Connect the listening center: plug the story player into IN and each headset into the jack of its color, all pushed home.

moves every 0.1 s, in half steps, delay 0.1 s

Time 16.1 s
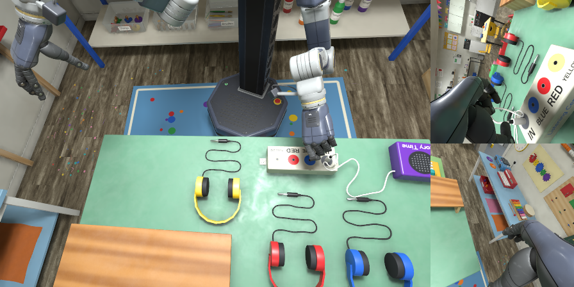C566 R401599340500600500422500437096t515488623i521606624m504606625r487607622l472604602e467597395 L561660315547586478527510596021t516478606i517428608m506456574r490460566l478461559e578669400

L533490474509496536500
L541498467509496536500
L550510458509494536500
L557518453509494536500
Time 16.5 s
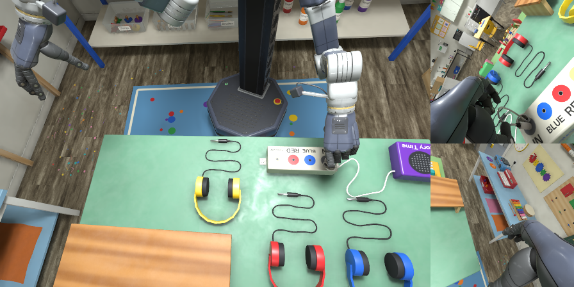C566 R401599340500600500422500437096t515488623i521606624m504606625r487607622l472604602e467597395 L568659308522597486521510597021t516478606i517428608m506456574r490460566l478461559e583665394

L564526445509496536500
L570534441509496536500
L568540445507494535500
L561542450507494535500
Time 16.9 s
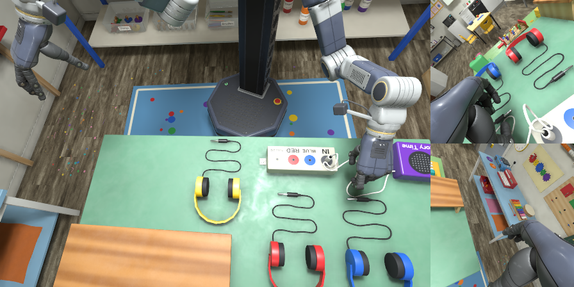C566 R401599340500600500422500437096t515488623i521606624m504606625r487607622l472604602e467597395 L581666296495600494515507599021t516478606i517428608m506456574r490460566l478461559e588660389

L551544456507494535500
L543546463507494535500
L534548472508496533500
L525548481508496533500
